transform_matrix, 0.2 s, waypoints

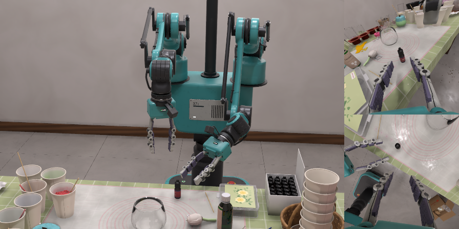R 777 -137 902, 0 0 -100, 35 -94 0, 50. L 792 -34 808, 70 -59 -41, -64 -77 0, 50. Camera 2219 42 1585, -93 -9 -37, -10 100 0
right matrix: 0.937 0.351 -0.001 0.777 0.351 -0.937 -0.004 -0.137 -0.002 0.004 -1.000 0.902; gripper: 0.050
left matrix: 0.314 -0.642 0.699 0.792 -0.263 -0.766 -0.586 -0.034 0.912 0.000 -0.410 0.808; gripper: 0.050

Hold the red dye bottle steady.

right matrix: 0.937 0.351 -0.001 0.777 0.351 -0.937 -0.004 -0.137 -0.003 0.004 -1.000 0.902
left matrix: 0.314 -0.643 0.699 0.809 -0.263 -0.766 -0.586 -0.050 0.912 0.000 -0.410 0.792; gripper: 0.038
